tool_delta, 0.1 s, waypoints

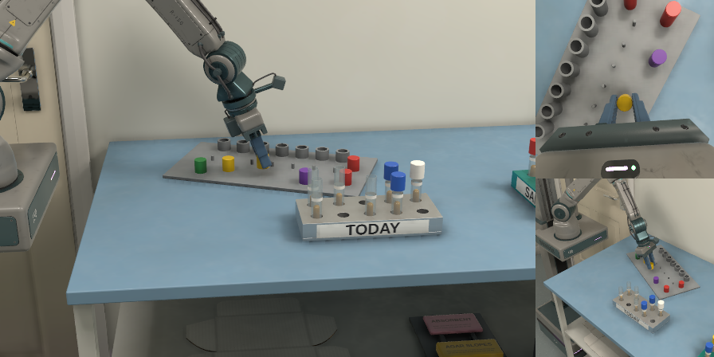R -17 598 1588, 32 94 10, 24 2 -97, 25. Base. Camera 1492, -1 38 93, 100 1 0

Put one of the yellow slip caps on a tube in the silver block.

R526545481500500500497 B500500500
